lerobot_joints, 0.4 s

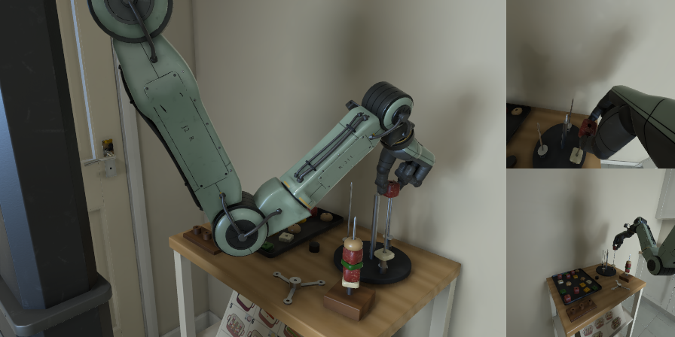R joints 34 16 117 25 -98 3, 579 -181 242, 11 32 -94, 95 -31 0, 15, tips 20 34 148, 21 81 150, 8 54 76, -13 52 67. Torso joints 791. Base. Camera -253 -614 584, 65 69 -32, 73 -69 -1
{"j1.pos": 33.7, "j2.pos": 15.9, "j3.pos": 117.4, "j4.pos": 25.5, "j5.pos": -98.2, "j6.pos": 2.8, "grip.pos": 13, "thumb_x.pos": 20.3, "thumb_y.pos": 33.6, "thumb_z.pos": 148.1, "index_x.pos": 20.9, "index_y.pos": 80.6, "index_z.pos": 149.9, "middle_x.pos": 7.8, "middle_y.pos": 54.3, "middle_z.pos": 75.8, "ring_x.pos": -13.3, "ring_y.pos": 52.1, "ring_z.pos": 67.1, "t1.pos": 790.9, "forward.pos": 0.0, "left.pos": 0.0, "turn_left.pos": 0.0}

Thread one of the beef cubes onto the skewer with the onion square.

{"j1.pos": 33.7, "j2.pos": 11.3, "j3.pos": 112.2, "j4.pos": 25.2, "j5.pos": -89.3, "j6.pos": -1.3, "grip.pos": 0, "thumb_x.pos": 20.5, "thumb_y.pos": 43.3, "thumb_z.pos": 145.7, "index_x.pos": 22.1, "index_y.pos": 70.7, "index_z.pos": 147.7, "middle_x.pos": 7.8, "middle_y.pos": 53.5, "middle_z.pos": 76.3, "ring_x.pos": -13.3, "ring_y.pos": 52.2, "ring_z.pos": 67.1, "t1.pos": 790.9, "forward.pos": 0.1, "left.pos": 0.0, "turn_left.pos": 0.0}
